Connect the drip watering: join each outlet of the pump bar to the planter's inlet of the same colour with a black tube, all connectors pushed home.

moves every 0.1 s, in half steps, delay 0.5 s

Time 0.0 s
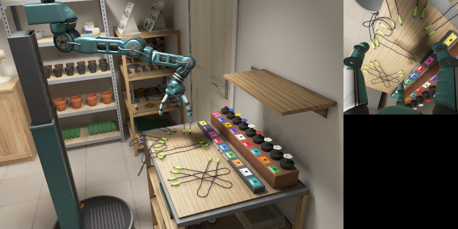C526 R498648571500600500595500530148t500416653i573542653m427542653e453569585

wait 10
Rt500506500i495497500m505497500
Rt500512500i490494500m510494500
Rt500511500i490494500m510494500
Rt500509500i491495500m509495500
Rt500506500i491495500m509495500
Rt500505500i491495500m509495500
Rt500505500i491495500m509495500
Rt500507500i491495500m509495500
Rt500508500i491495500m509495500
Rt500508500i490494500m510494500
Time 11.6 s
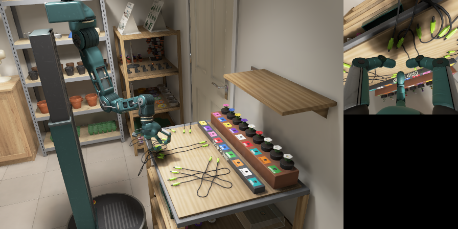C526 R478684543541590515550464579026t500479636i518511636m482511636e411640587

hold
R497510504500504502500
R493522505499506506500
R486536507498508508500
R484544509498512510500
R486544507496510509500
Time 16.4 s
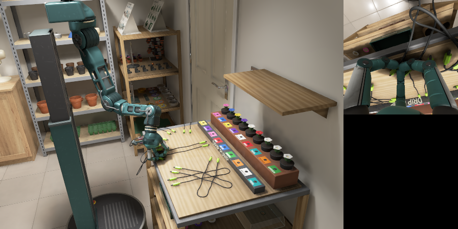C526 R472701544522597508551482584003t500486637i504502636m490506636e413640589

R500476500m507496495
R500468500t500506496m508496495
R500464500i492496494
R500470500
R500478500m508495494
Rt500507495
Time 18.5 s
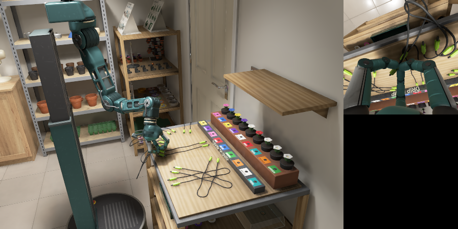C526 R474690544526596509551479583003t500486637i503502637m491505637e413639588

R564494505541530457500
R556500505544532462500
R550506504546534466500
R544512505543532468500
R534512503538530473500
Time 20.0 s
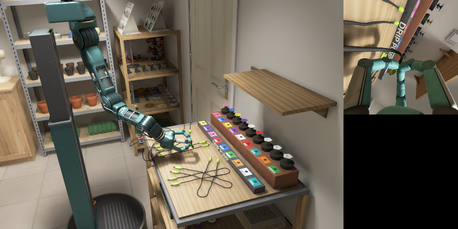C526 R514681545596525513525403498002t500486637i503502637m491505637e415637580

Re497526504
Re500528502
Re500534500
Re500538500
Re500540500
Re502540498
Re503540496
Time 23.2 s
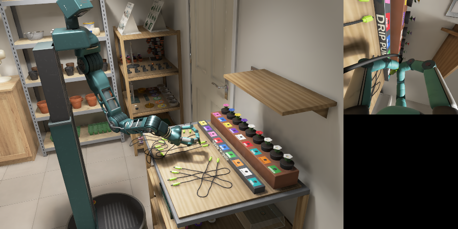C526 R525674545599515502514409460002t500486637i503502637m491505637e420665578

R553500502557524491500
R551502502555524493500
R550502504555524493500
R544508505548522495500
R536514503542520496500
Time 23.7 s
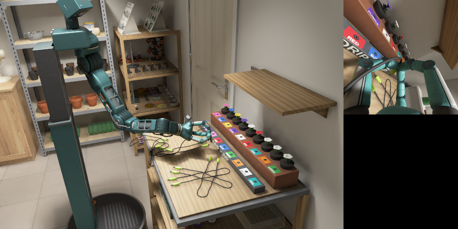C526 R540670546599509485493442419002t500486637i503502637m491505637e427662577

R524522503527514497500
R512528502515508499500
R504524501
R500516500
R498508500
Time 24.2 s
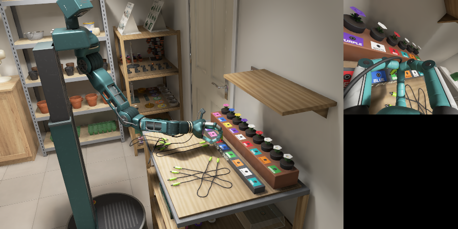C526 R553672546594515469471488405002t500486637i503502637m491505637e435658578

hold
hold
hold
hold
hold
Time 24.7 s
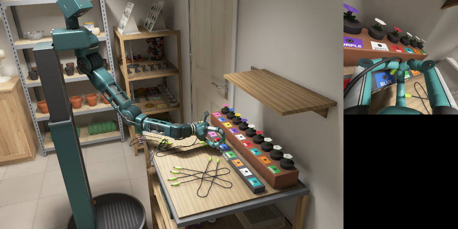C526 R555677547592517466466498406002t500486637i503502637m491505637e438656579

hold
R500500500
hold
hold
hold
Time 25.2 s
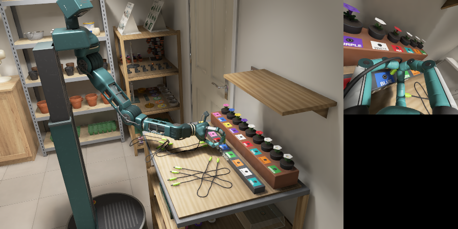C526 R555678546592517466466498406002t500486637i503502637m491505637e438656579

R502506502502500502500
R505514507503500505500
R506522509505500505500
R507524507505500505500
R506520501
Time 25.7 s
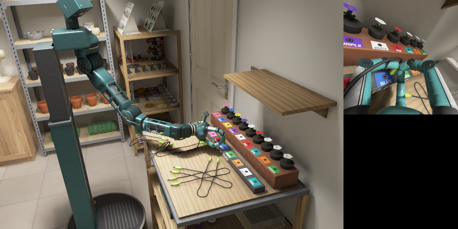C526 R555678546592517466466497406002t500486637i503502637m491505637e438656579

R505516497
R503512496
R500512500
R500512500i490495492
hold
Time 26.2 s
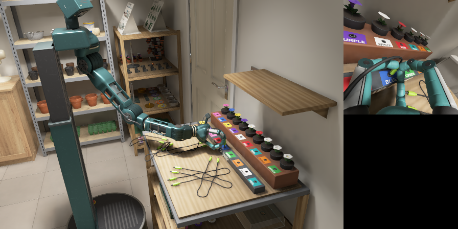C526 R556682548592522467466499406002t500486637i503502637m491505637e439654579

hold
hold
hold
R501510506502498509500
R500508508503498517500
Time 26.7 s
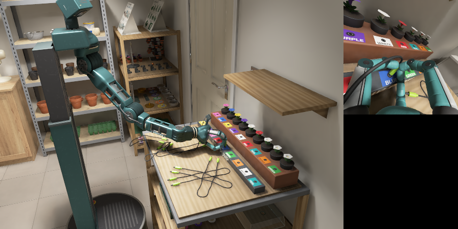C526 R557683547592521467466499406002t500486637i503502637m492505636e442652578

R498508508505496527500
R499508506507496538500
R497508504508498542500
R496510501506498542500
R496514501504498529500
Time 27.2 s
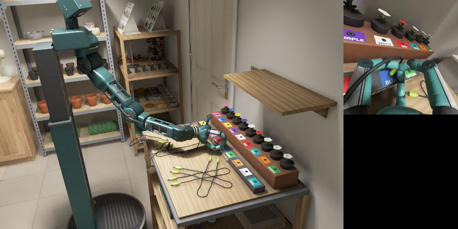C526 R557683548591525467467499406002t500486637i503502637m492505636e442652578

R496516501503500517500
R494518501
hold
hold
hold
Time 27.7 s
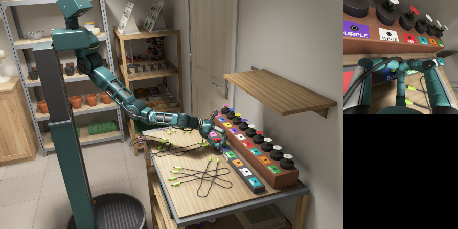C526 R557684548580553472471493405002t500486638i503502636m492505636e446647576

hold
hold
hold
hold
hold
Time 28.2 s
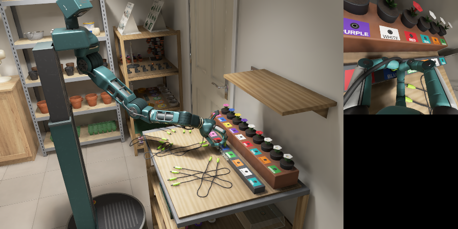C526 R557684549578556472471493405002t500486638i503502636m492505636e448646576

hold
R496522499
R494528499t500513490i485491486m515492488
R492538500t500519485i478488477m521488480
R491548502t500520483i477487474m523487477
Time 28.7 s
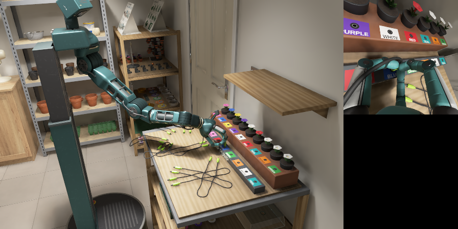C526 R557684548578556472471493405002t500486638i503502636m492505636e448646576

R490554500
R490558500
hold
hold
R493540503
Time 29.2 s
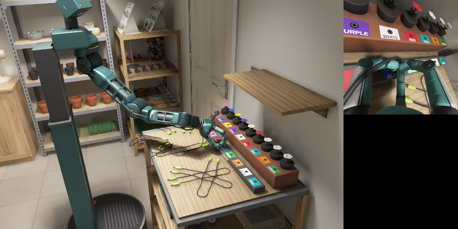C526 R557685548579555472471493405001t500486638i503502636m492505636e448645576

R495532503
R498516502
R500502500
R500492500
R500484500
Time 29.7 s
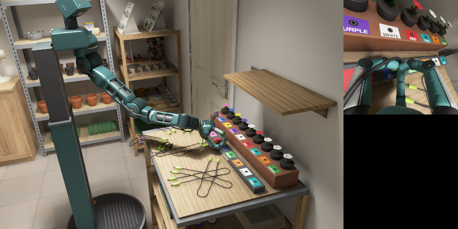C526 R557686548579554472470493405001t500486638i503502636m492504636e448645575

Rt500520483i477487475
Rt500520483m523487477
R498488498i477487474
Rt500521483
Rt500520483
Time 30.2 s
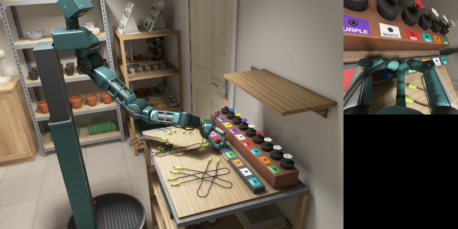C526 R557686548577558472471493405000t500486638i503501636m492504636e448646576

R498490500t500514488i485491483m516491484
Rt500502495i502501495m502499495
Rt500493499i514508500m490505500
Rt500491499i517510500m489506501
Rt500491500i517510502
Rt500496500i508505501
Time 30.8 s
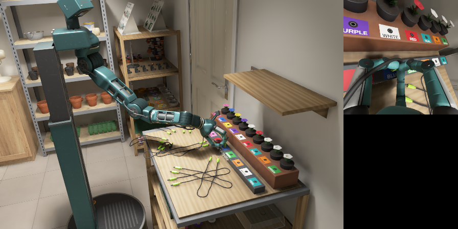C526 R557685548577558472471493405000t500487638i503501637m492504636e448645576

Ri502501501
Rt500501500
Ri498499500
R495500503
R489500504
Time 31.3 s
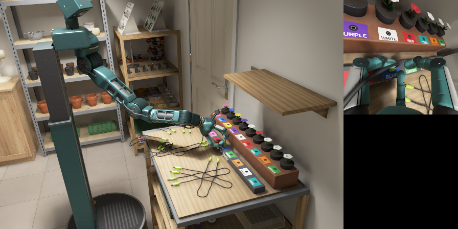C526 R557683548577557472471493405024t500479637i517510636m483510636e448645576

R482500507
R468496506
R456488503
R449480500
R449476498
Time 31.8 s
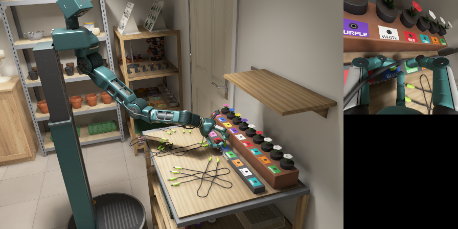C526 R557683548577557472471493405027t500478636i519511637m482511637e448646576

R458482498
R472488498
R488494500
hold
hold
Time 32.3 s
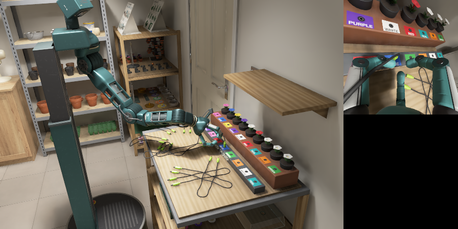C526 R548681549577557472471493405026t500478636i518511636m481511637e439654578

R498494489496500501500t500501500
R492486478489500504500
R486478460480500508500
R482472447471500511500
R479468441469500512500t500499500
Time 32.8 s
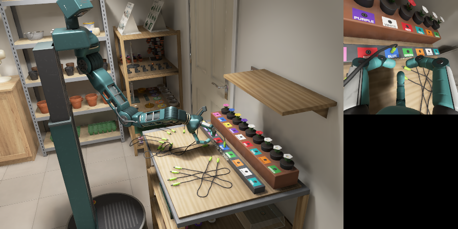C526 R541678549577558472471493405026t500478636i518511636m481511637e435658579

R479468443471500511500
R482474456478500508500
R488484471484500507500
R495492487
R499498496
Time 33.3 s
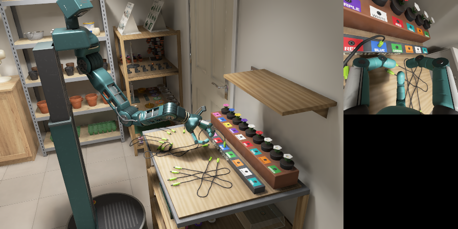C526 R538673539573556462472474407026t500479636i518511636m481511637e436656576

hold
hold
hold
hold
Re497494504
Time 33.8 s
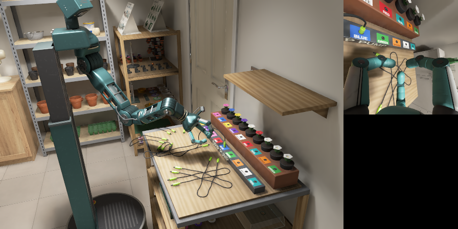C526 R534668530570554454474459412026t500478636i518511636m481511637e437654573

R502502502e495490503
Re495486505
R500502500e493482505
Re493476505
Re491474504
Re491472506
Re491470506
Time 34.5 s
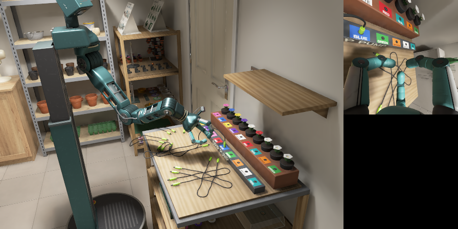C526 R534668530570555454474460412026t500478636i518511636m481511637e437653574

Re493468505
Re493468505
Re495466505
Re495464503
Re495464503
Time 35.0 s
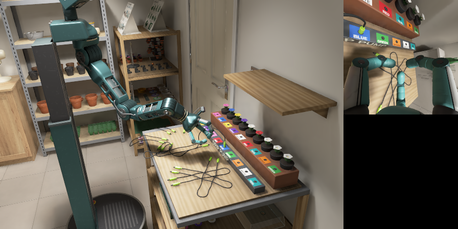C526 R534668530570554454474459412026t500478636i518511636m481511637e435646575

Re497464504
Re498464502
Re498462502
Re500460500
R500498500e500466500
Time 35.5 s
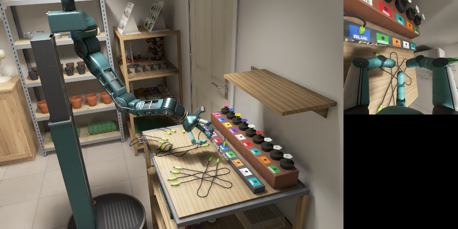C526 R534668530570554454474459412026t500478636i518511636m481511637e434637576

Re500476500
Re500484500
R500498500
hold
hold
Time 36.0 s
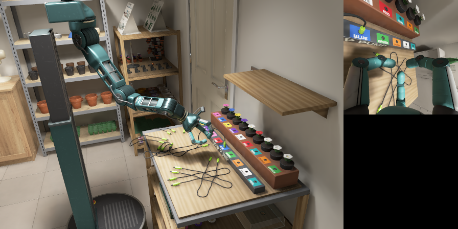C526 R534668530570554454474459412026t500478636i518511636m481511637e433627576

R497500505493494503500
R491502513485488505500
R485506523476478509500
R479506533466468516500
R472508537462464519500
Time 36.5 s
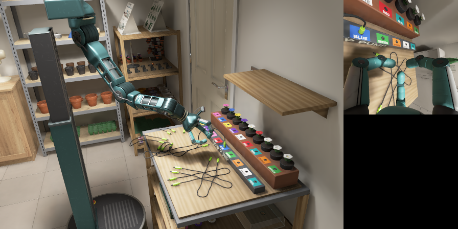C526 R534668530570554454474460412026t500478636i518511636m481511637e433623576

R470508539459462520500
R467510540461460521500
R467508542461460523500
R465508542461460523500
R465508544462458525500
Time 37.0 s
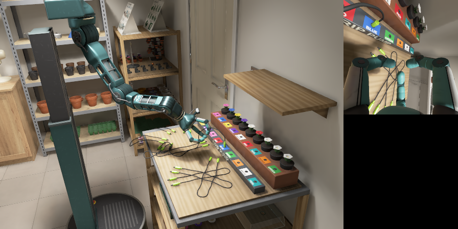C526 R531669535574551457495440420026t500478636i518511636m481511637e431626579

R463508543464458525500
R461508543466458526500
R458510545468458528500
R458508547468458528500
R458508549470456529500
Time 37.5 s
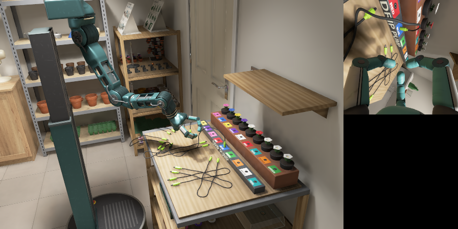C526 R521672547578553467535419454026t500478636i518511636m481511637e424631586

R455510550471456531500
R453512550475456532500
R451514551477456532500
R449516551479454534500
R449518551481454535500
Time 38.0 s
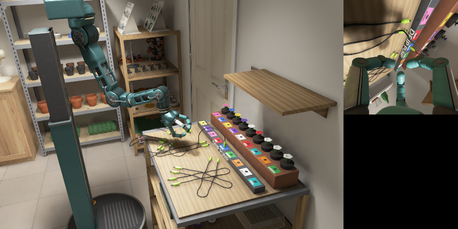C526 R510675560574564480565424500026t500478636i518511636m481511637e418635593

R448522553483454535500
R448528553485454536500
R452530547487456534500
R455530542489460533500
R465522530493470525500
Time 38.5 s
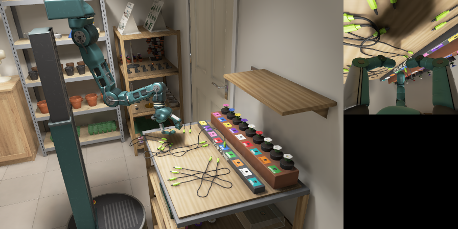C526 R496679574557582492575452546026t500478636i518511636m481511637e413637598

R476514518497480516500
R488508508498490508500
R497502504
hold
hold
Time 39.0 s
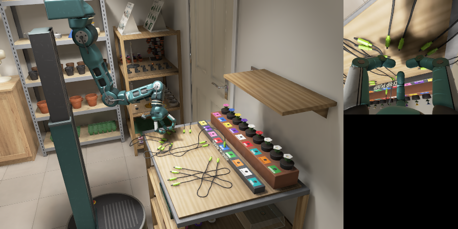C526 R482686587531595499560481578026t500478636i518511636m481511637e409638603

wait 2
R500508502501502504500
R497520504502506509500
R493534507502510513500
R488544510502510519500
R488544510502510521500
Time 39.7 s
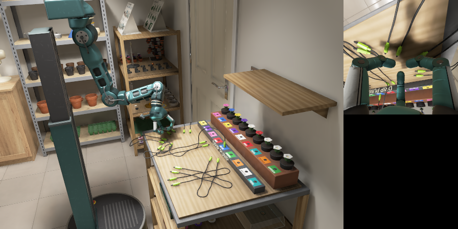C526 R480688588526597500555485582026t500478636i518511636m481511637e409639603

R491536506502508519500
R495528503501504516500
R500520500501502515500
R502514500500500510500
R500508500500500508500
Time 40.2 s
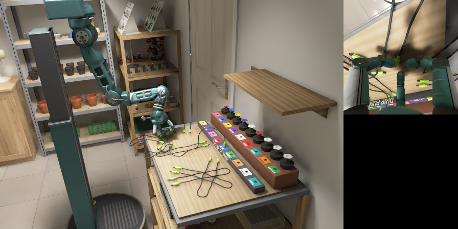C526 R477696590514599500562491578026t500478636i518511636m481511637e413637604

hold
hold
hold
Rt500501501
hold
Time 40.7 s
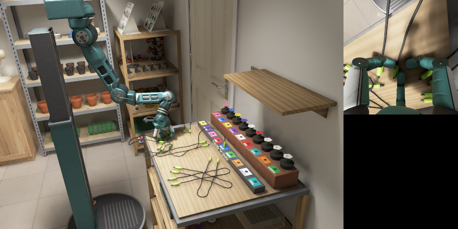C526 R476702591501600500565499576026t500478636i518511636m482511636e421634604

Ri500500501
hold
hold
hold
hold
